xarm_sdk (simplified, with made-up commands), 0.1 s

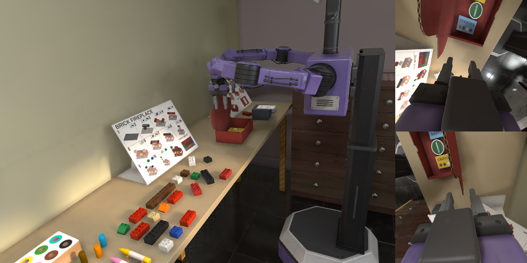R 612 -137 231, -3 13 -99, 100 5 -2, 41. L 536 158 226, 1 -11 -99, -99 -15 1, 40. Base. Camera -59 1409 624, 48 -80 -36, -87 -48 -10
right.set_servo_cartesian([611.5, -137.3, 231.3, -178.9, -7.7, 92.9])
right.set_gripper_position(366)
left.set_servo_cartesian([535.7, 158.3, 225.5, 179.4, -6.2, -81.5])
left.set_gripper_position(363)
base.move(0.0, 0.0, 0.0)

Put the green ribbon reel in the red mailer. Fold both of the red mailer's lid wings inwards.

right.set_servo_cartesian([612.5, -138.0, 230.9, -178.9, -7.7, 92.8])
left.set_servo_cartesian([581.3, 165.0, 232.7, 179.0, -7.5, -85.2])
